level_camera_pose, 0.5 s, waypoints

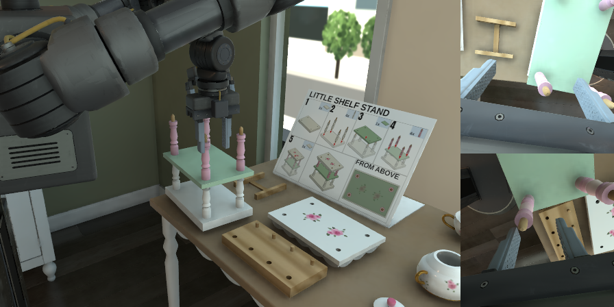R -36 333 856, 1 100 0, 89 -1 46, 52. L -42 312 1071, 16 95 -27, -85 -1 -53, 110. Base. Camera 567, 0 38 92, 100 -1 0
R491583464501600500589499546052 L490578518516595473415499447110 B500500500

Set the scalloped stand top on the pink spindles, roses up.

R517595449499600503587500549110 L516593506512598482416500445110
